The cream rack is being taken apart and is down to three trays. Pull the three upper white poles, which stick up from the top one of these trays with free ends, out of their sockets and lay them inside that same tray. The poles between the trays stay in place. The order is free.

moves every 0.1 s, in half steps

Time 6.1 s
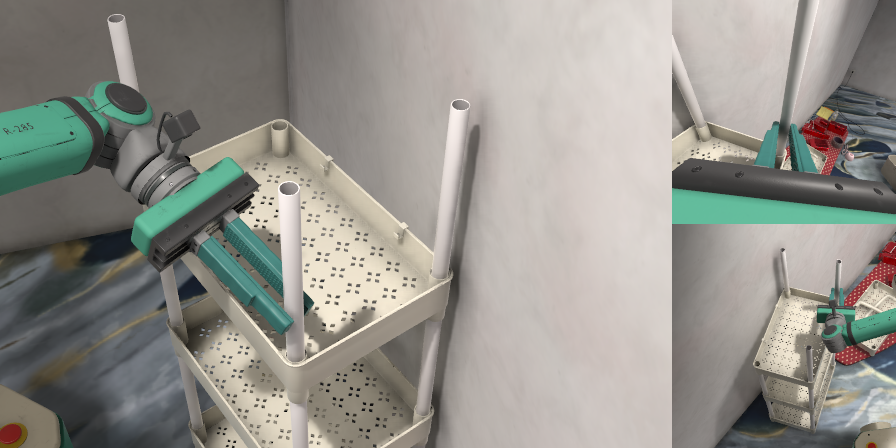C544 R492670389570538440435500424019e393598362

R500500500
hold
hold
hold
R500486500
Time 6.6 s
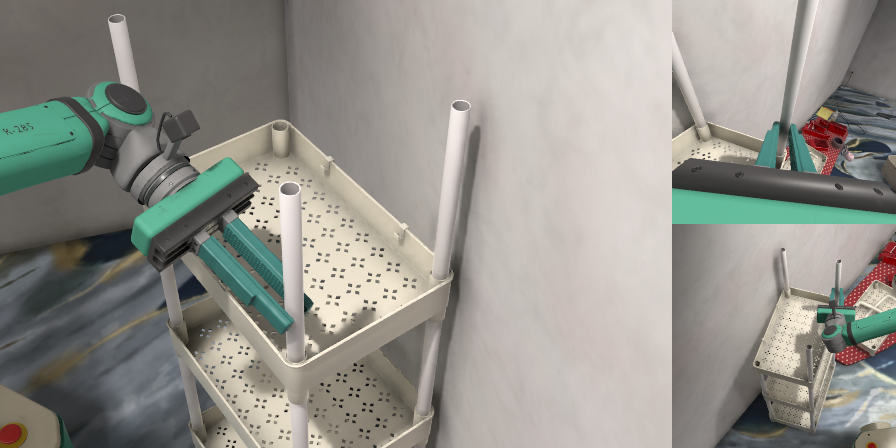C544 R492670389570538440435500424017e393598362

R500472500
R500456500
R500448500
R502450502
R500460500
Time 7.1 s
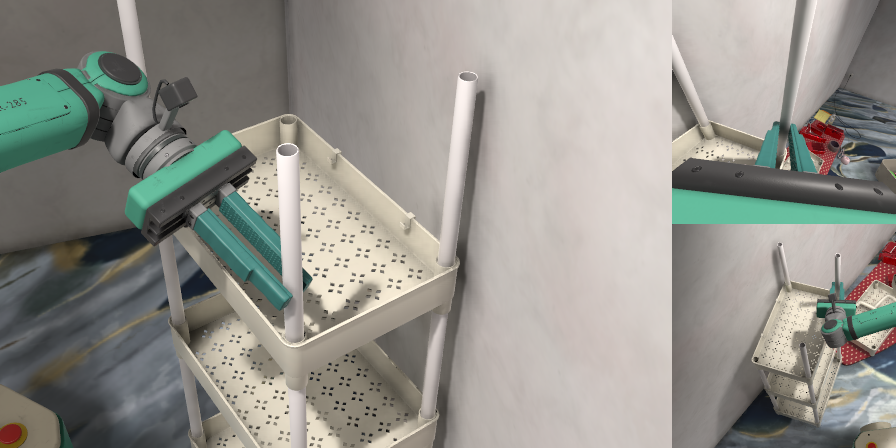C544 R492660389570538439435498424017e394593358

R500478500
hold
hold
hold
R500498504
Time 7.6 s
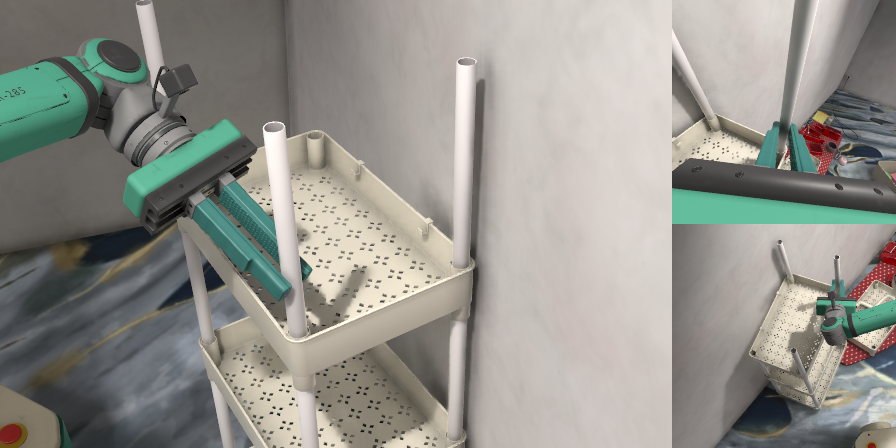C544 R492657389569538438434497425017e395592358

hold
hold
R502516502
R502532502e485520509
R500542504
R500544506
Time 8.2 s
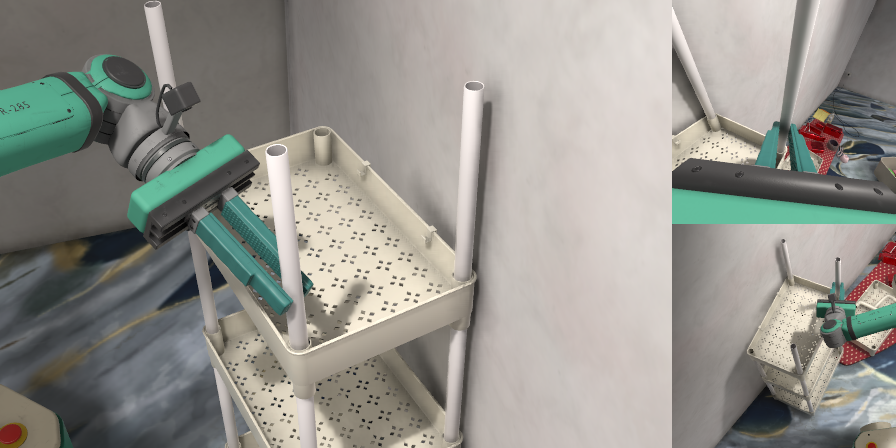C544 R492662388569538438434498425017e394595359

R500540506
R498550506
R498552506
R500542506
R498538504
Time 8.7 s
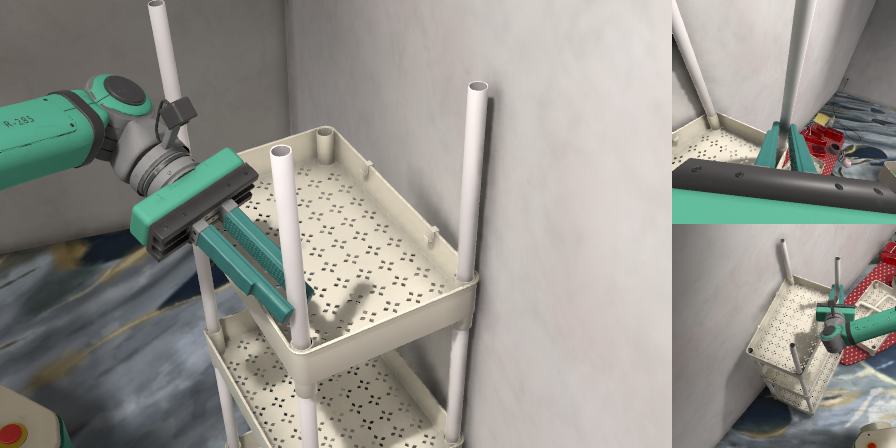C544 R492665389570533437434499425017e394597362

hold
hold
hold
R500522498
R503514490
R508514479
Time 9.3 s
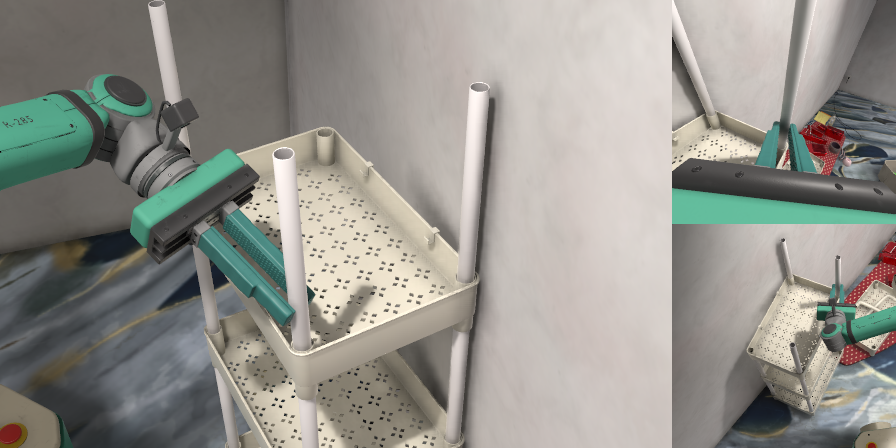C544 R493665388570535438434499425017e394596361

R510518471
R511524467
R509530469
R503532482
hold
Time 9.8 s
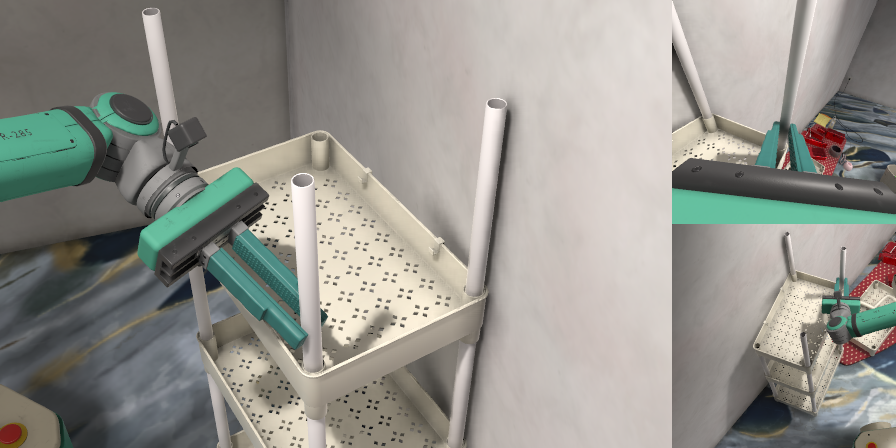C544 R496665381571534438435500424017e393593358

R496532500
hold
hold
hold
R494520504
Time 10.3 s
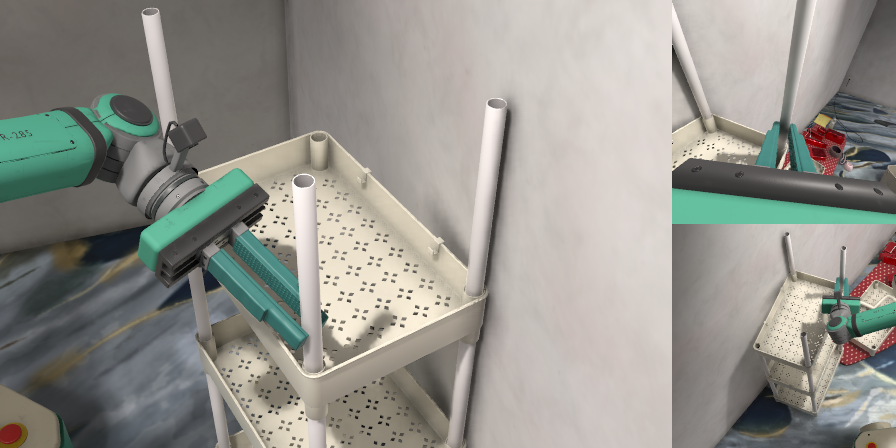C544 R496665381571534438435500424017e393593358

R491508509
R486500521
R477494532506498502500e488506499
R473492540504496500500e486512503
R471492542502496498500
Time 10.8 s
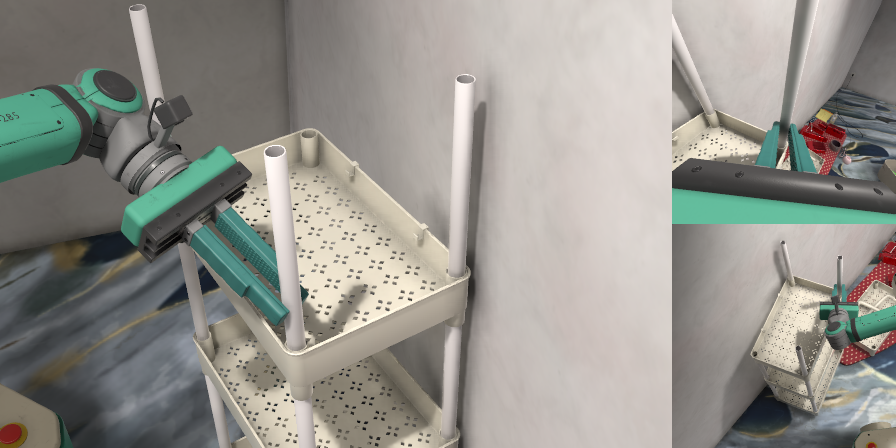C544 R491665387571538440436498423017e392594358

R475496542502496496500
R479500536504496498500
R488502523
hold
R502500504502498498500
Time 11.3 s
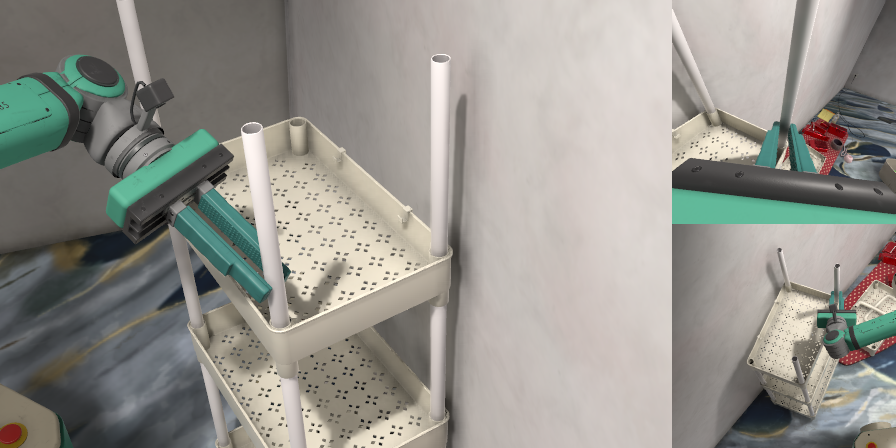C544 R487664394572538442438499422017e392596360

R500500502
hold
R500500500
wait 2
R489498517
R475498532
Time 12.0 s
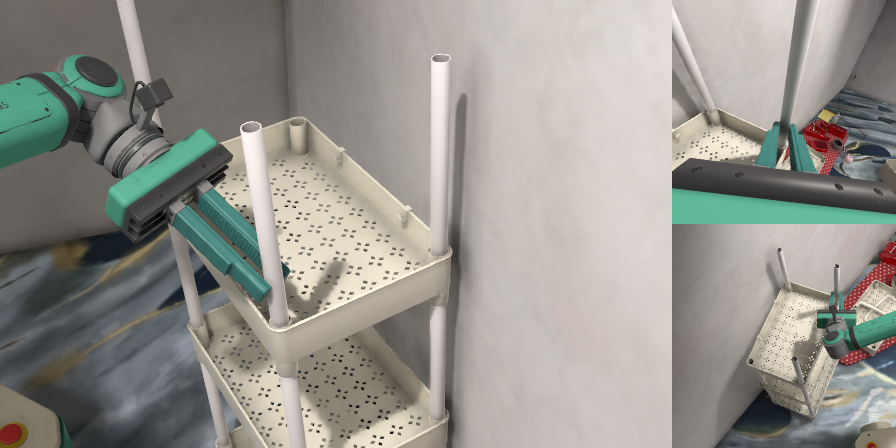C544 R486664395572538442438498422017e392596360

R469500540
R467508539
R478518526
R493530507
R507542489
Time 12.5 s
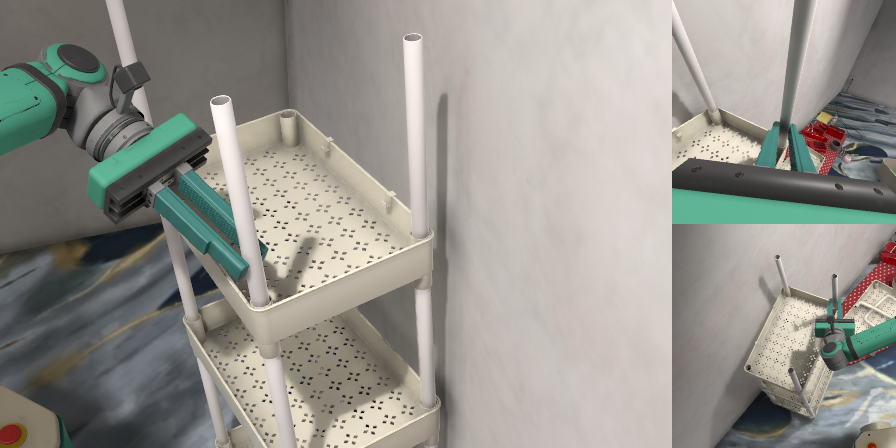C544 R481663401573534441437498422017e392599362

R516552479e486500495
R518552475
R516550479
R509544489
R507532491
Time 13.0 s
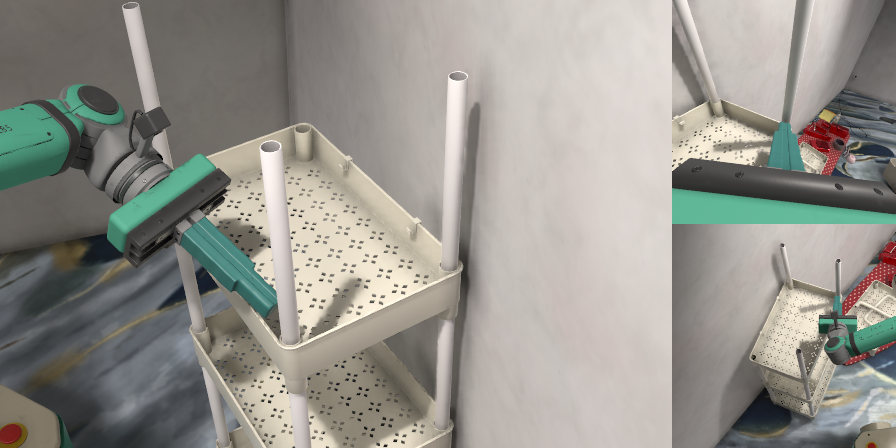C544 R486671394573536442438500422000e391599362

R507512491
hold
hold
R500500500500500500500
hold
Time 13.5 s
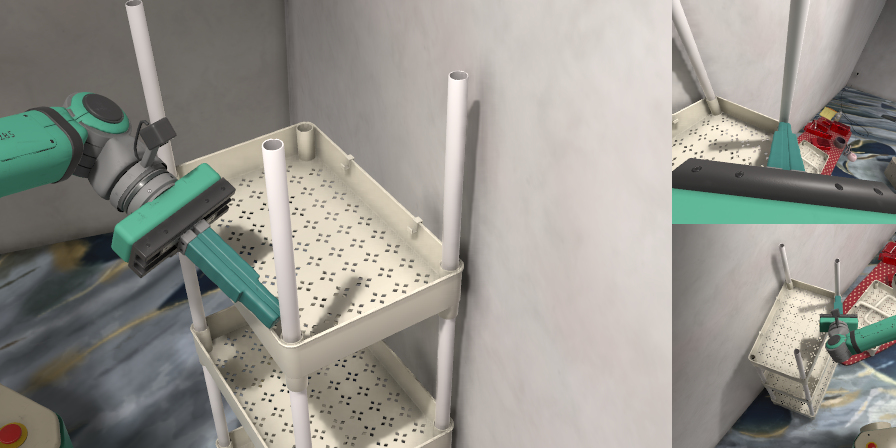C544 R487674392573538442438500422000e391599362

hold
hold
hold
hold
hold
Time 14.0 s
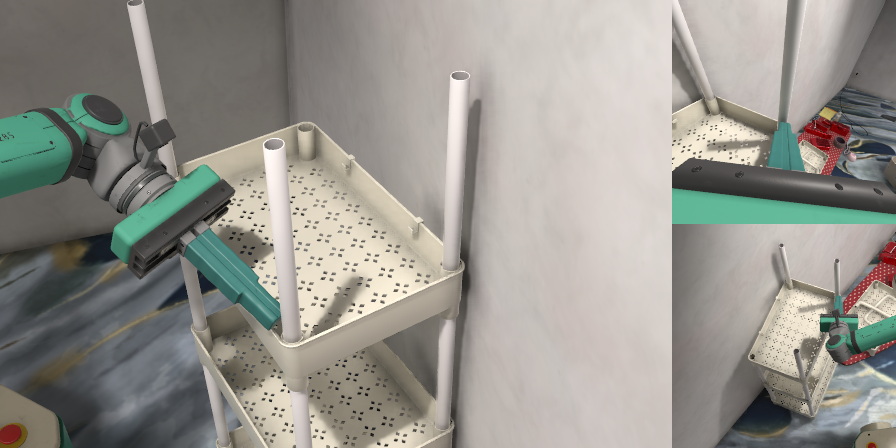C544 R487674392573538442438500422000e391599361

hold
hold
hold
R464482525504498506540
R428468550509498513540
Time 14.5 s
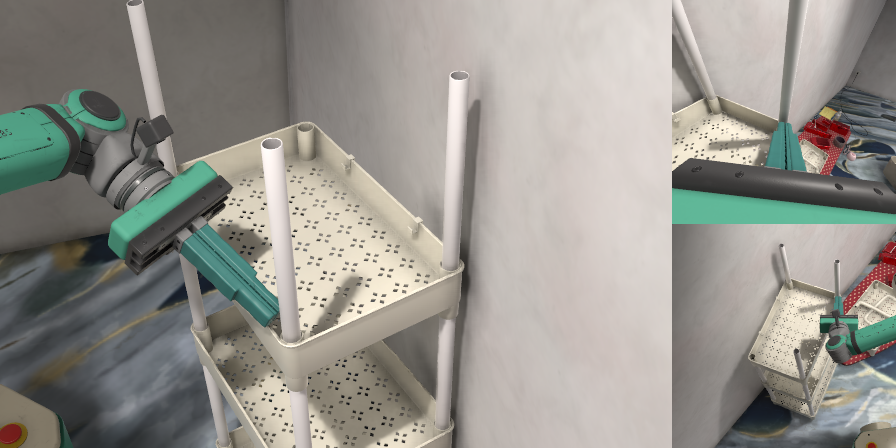C544 R484672394572540443439500421015e390598360

R411472559513498517531e469492482
R411486563516496521500e467498487
R410494567518496526500e473502492
R414498573520496530500e480506496
R420502576522496532500e486510503
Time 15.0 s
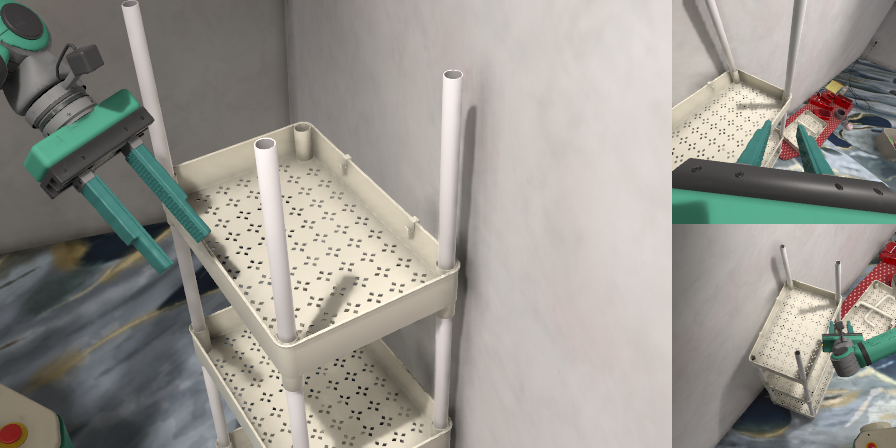C544 R459668412563562454442499419046e383597357

R424504576522494532500e487514507
R428506578522494532500e493520513
R433508585521494534500e500528522
R439510591520492532500e507536533
R444512600518490528500e512544545
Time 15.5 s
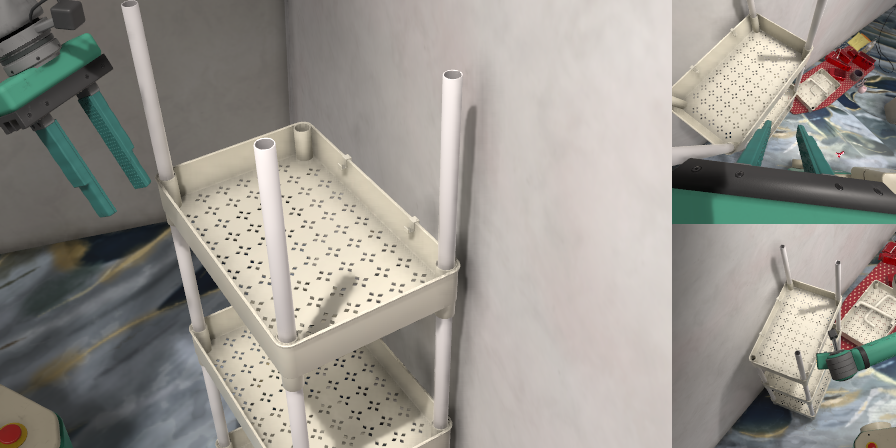C544 R442670432545584470447499415046e382603362

R452514604511490519500e521552558
R464514601503490508500e531554569
R483516591497488492500e536548571
R498516574490488475500e539540569
R514512553487490467500e537528559
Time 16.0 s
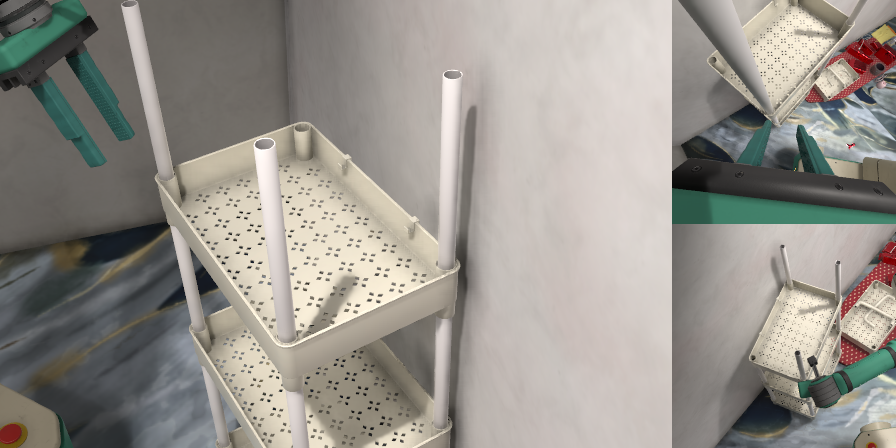C544 R432674461546586477457499410046e390617380

R528510530487492465500e535516545
R548512506487494467500e530504526
R563514495488496471500e527496514
R559514489493498483500e520492502
R549512484496498494500e511488491
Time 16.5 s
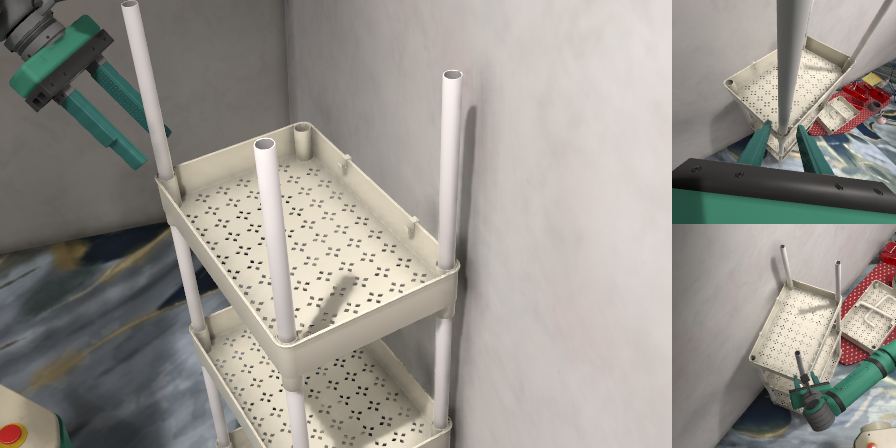C544 R445678463568568471461500408046e398618387

R533508487
R517504493
R508502497
hold
hold
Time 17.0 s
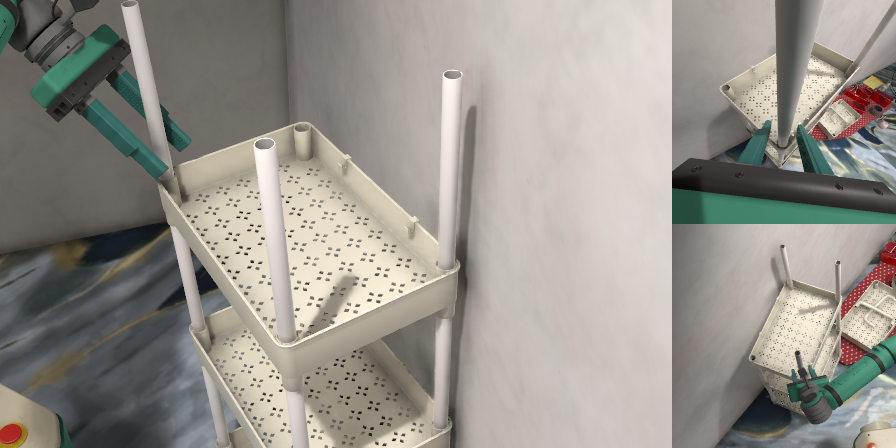C544 R450679461568567471462499408046e399617386

hold
R500498498500500500460
R500500498500500500460
R498500500500500500462
hold
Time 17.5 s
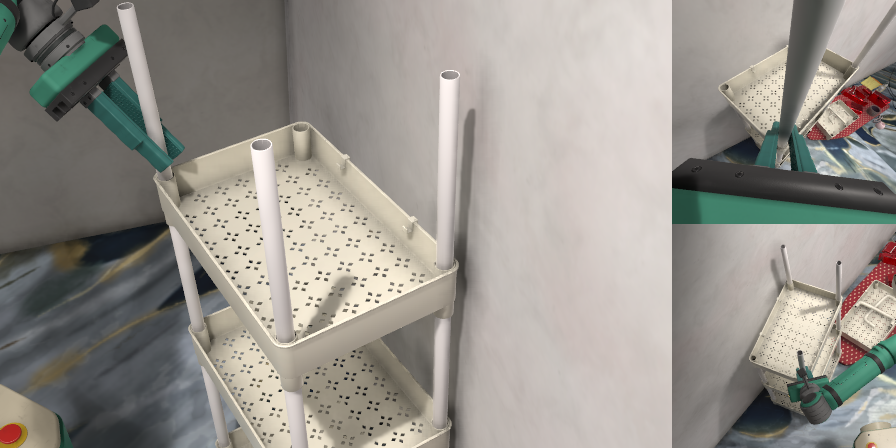C544 R450679460568567470462498408018e399617386

R500498506504500498500
R495492508
R489488513
R486490519
R484494521
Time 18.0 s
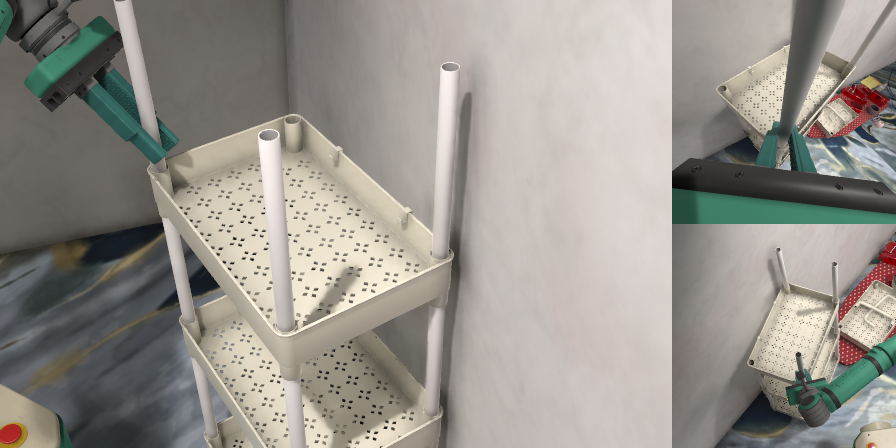C544 R447678463567568470462497408018e399618388

R484494519
R489494513506500494500
hold
R500498500
hold
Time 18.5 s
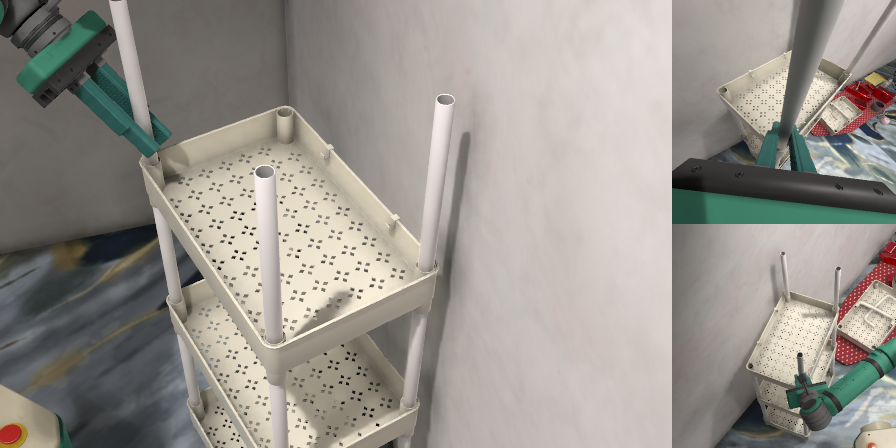C544 R445677465568568472461501408017e399619389

R500496502496500496500
hold
hold
hold
hold
R503498488496500496500e495498492
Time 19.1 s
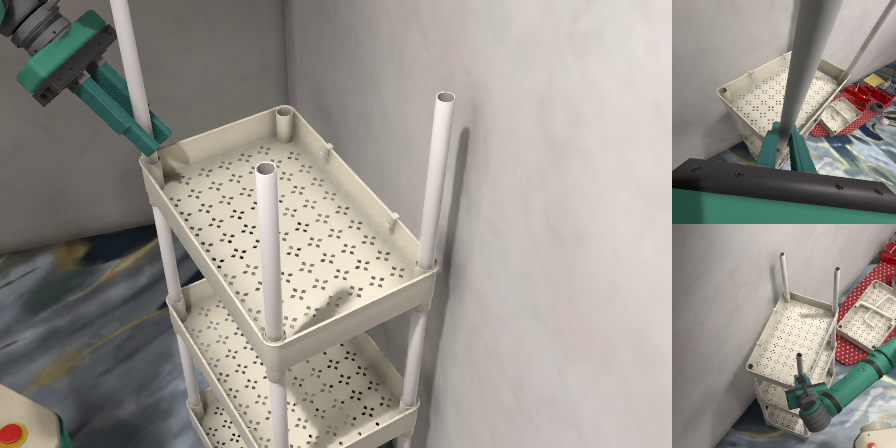C544 R445677466568568472461500408017e399619390

R506498478
R506498476
R506500480
R503502488
R500504494
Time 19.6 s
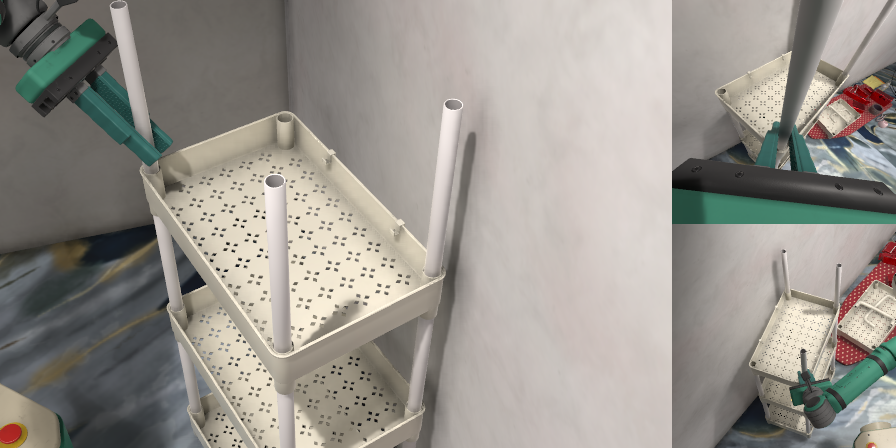C544 R446677461569567472462500408017e398617386

R500504498
hold
hold
hold
R502500498500502502519
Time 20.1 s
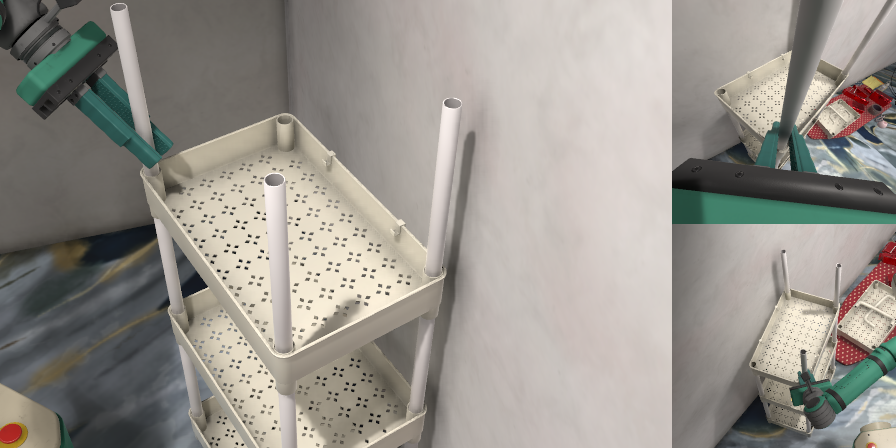C544 R446678461569566471462500408017e399617386

hold
R500500498500500500500
hold
hold
R496504504498508496500
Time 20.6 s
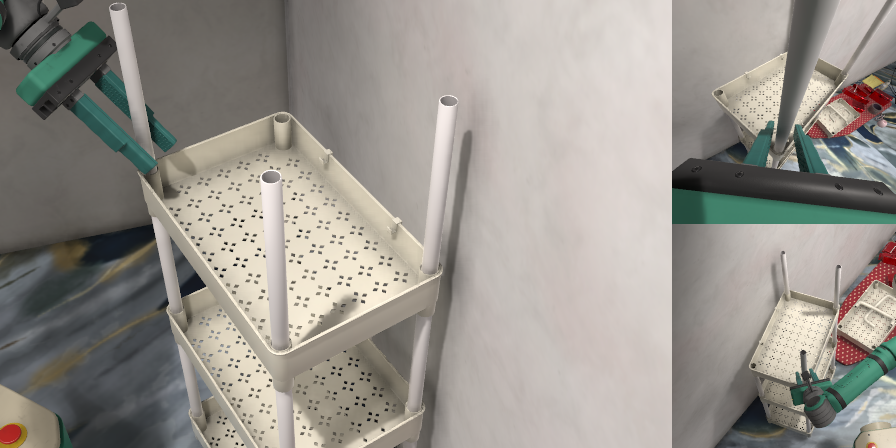C544 R446678461568567471462500408036e398617385

R490506505497516492500
R483508507495518490500
R484508505495518490500
R490506503496514494500
R496502502498506498500
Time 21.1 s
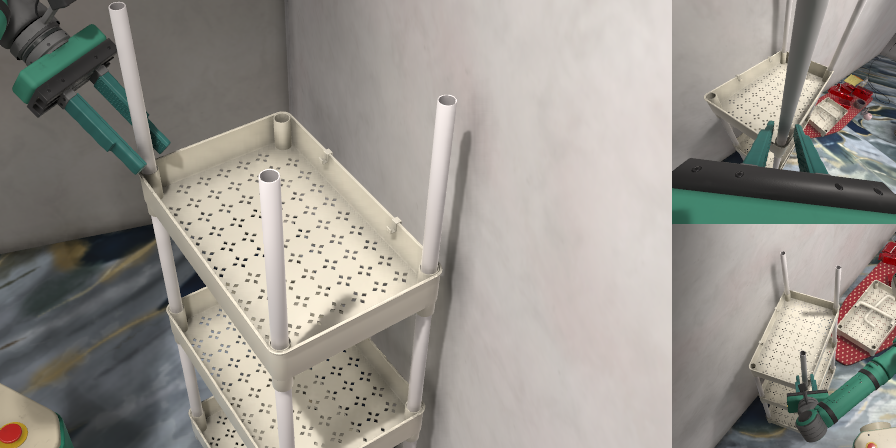C544 R443680462568561459448500415036e395624396

hold
hold
R500500502
hold
R500500502
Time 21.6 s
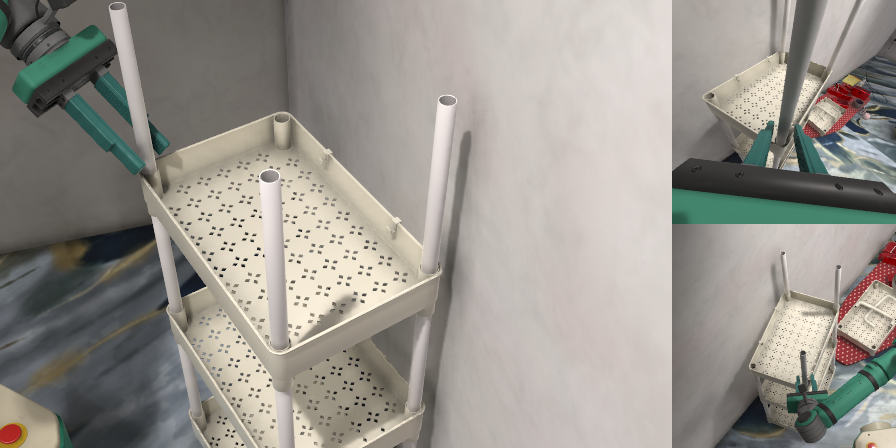C544 R443680462568560458448500415036e395624396

hold
hold
hold
R498504504500500500484e492506505
R493508507
R493512507
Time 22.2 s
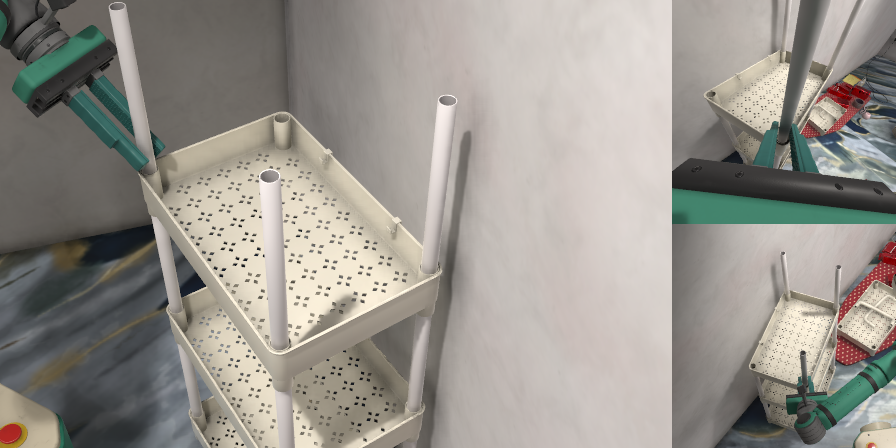C544 R442681463568560459448500415020e394625397

R498516504
R500520502
R498520502
R498518502
hold
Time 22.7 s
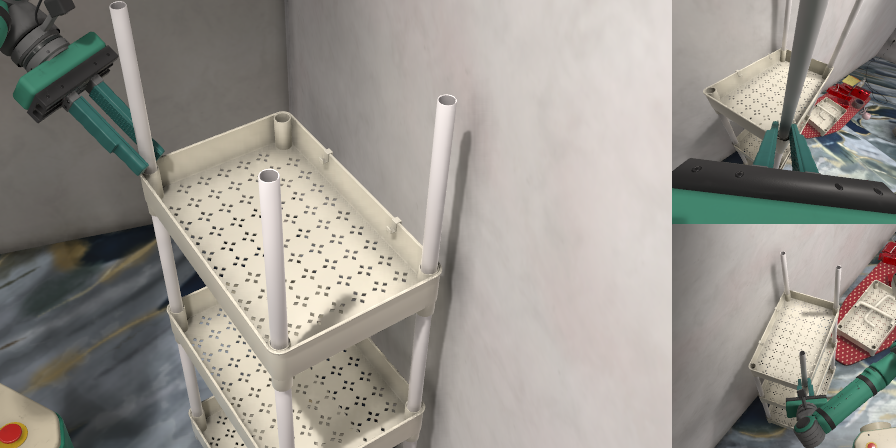C544 R442683464569559458448500415020e394626399

R498518498
hold
hold
hold
hold
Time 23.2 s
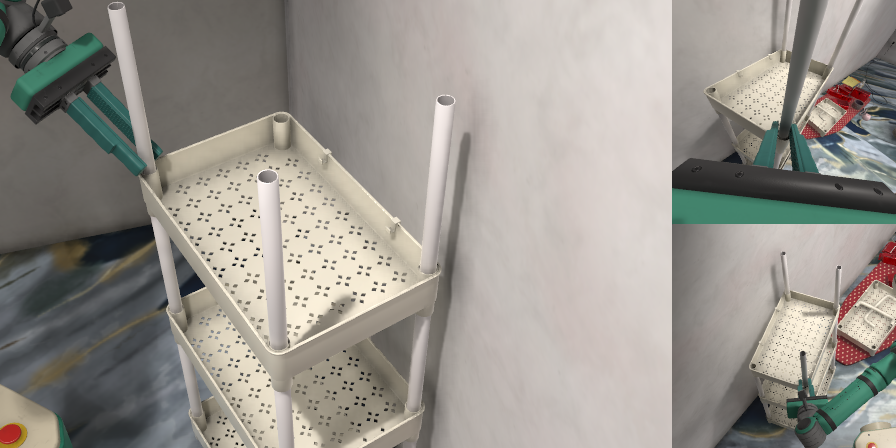C544 R441683464569558458448500414020e394626398

hold
R502518498504500504479
hold
hold
hold
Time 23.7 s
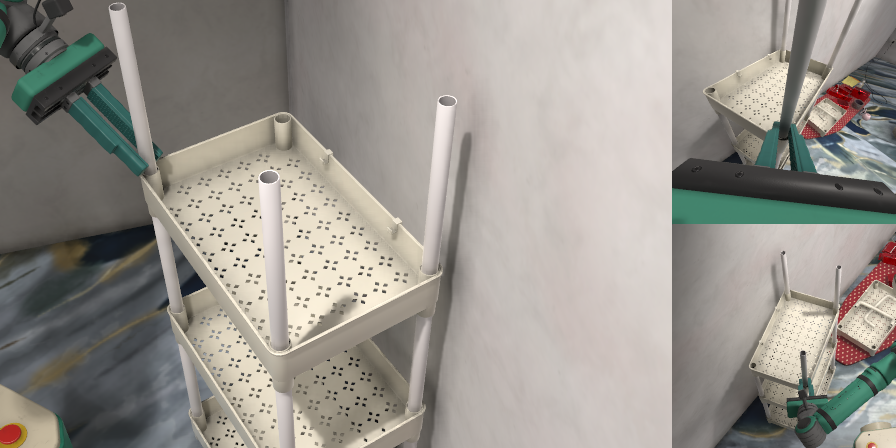C544 R442684464569558458448500415017e394626398

R502512502502500504500
R502494502502500502500e492502497
R502478498500500500500e489502493
R502480496e493500493
R502492498e498500498
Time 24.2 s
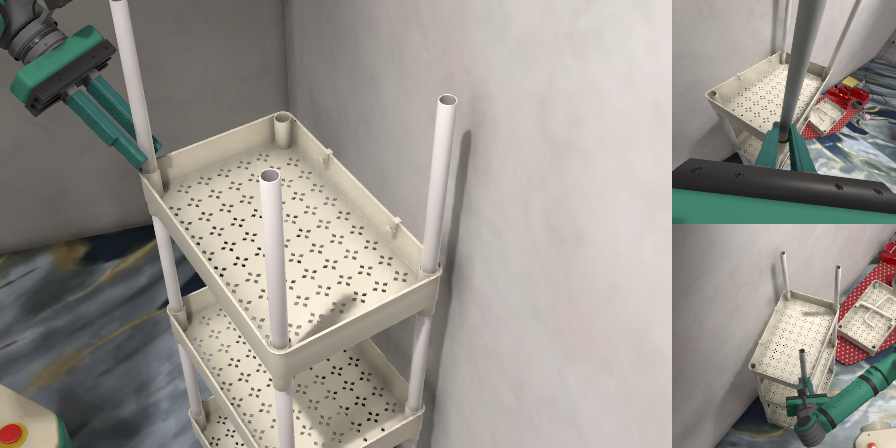C544 R442681464569559458448500415017e392626398

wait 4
R500498498
hold
R500500498
hold
hold
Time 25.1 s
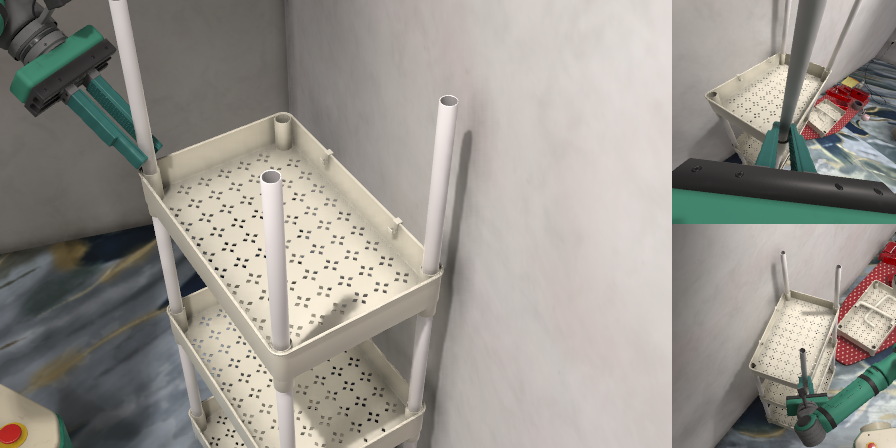C544 R442680463569559458448500415017e392626398

R500478500e474508498
R500456500500500498500e452516496
R500452500498500496500e448518502
R500460502496500494500e455516508
R500476502e475510506
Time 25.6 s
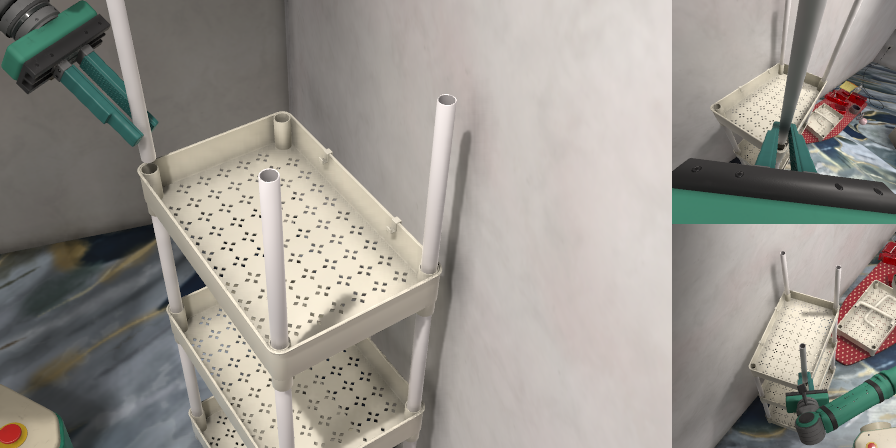C544 R442671463570557457448500415017e382630398

hold
hold
hold
hold
R502496496511504509500
R507492491525508518500
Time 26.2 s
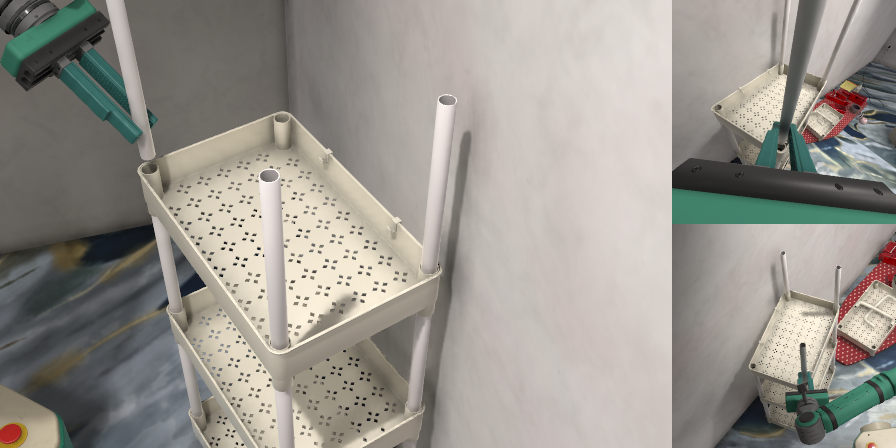C544 R442670463569559458447502415017e380630397

R513492487530510520500e472496476
R515496489530510520500e467498481
R517500489528510520500e471500488
R519502489526508520500e487494483
R519504489528508522500e510484475
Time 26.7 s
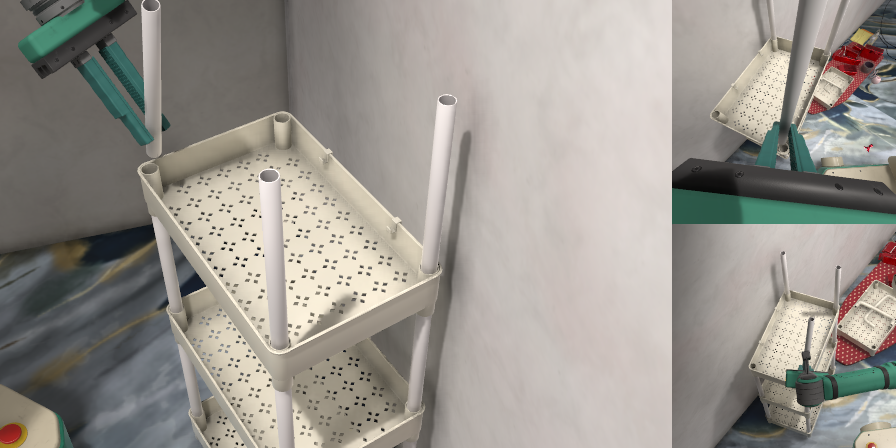C544 R446669460551581472438512423017e374629392

R521506490528508522500e520480470
R521508490526508524500e516484475
R521508492526508524500e514484477
R523508492528508524500e514484477
R523510490528508524500e518480475
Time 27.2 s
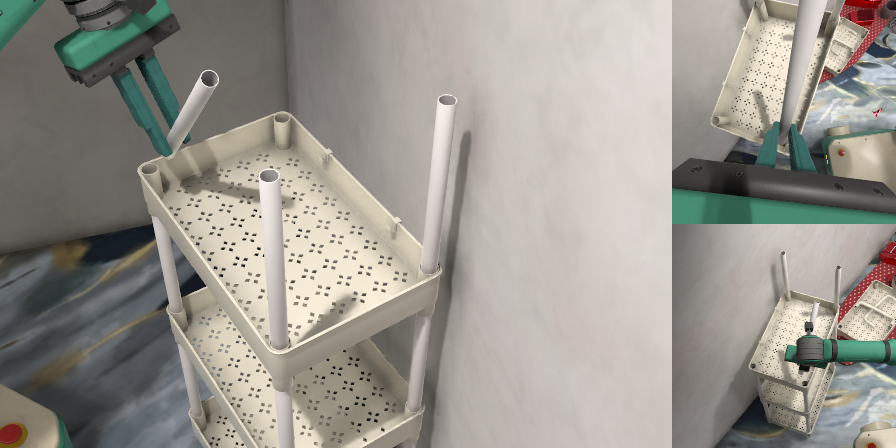C544 R452671458531594489429515431017e379624385

R521510492526508524500e511488485
R519510493526506526500e504500502
R517512493526506526500
R516514495526506526500
R514520495524504526500
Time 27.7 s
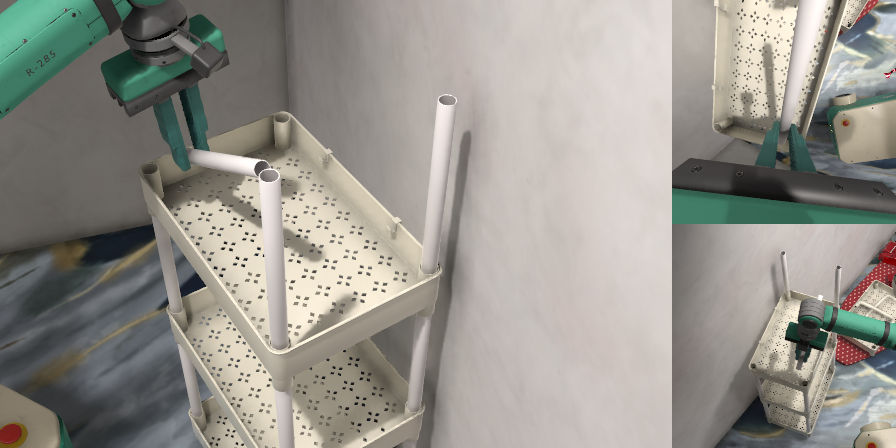C544 R458675455504599515420512441017e381623385

R510526497524504526500
R506532496524504526500
R504540498524504526500
R504546498524502526500
R502550500522502524500
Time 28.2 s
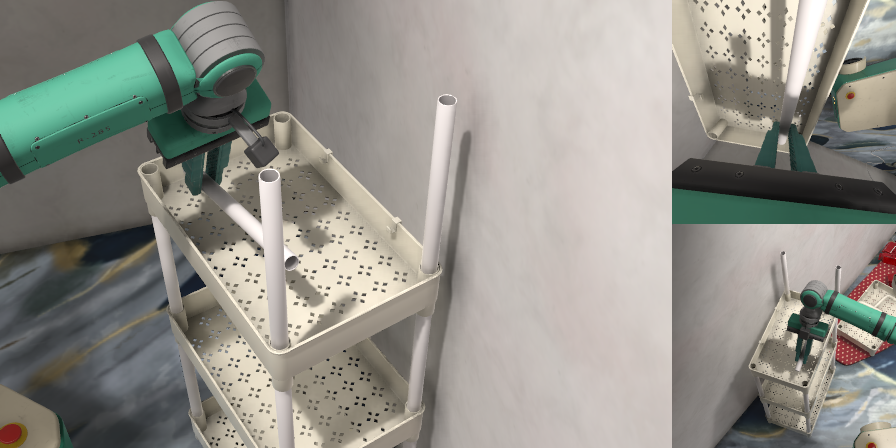C544 R460685455479590538417504445017e386624389

R500546500520502522500
R498540500519500518500
R500536498511500509500
R500530500504500502500
R500518500
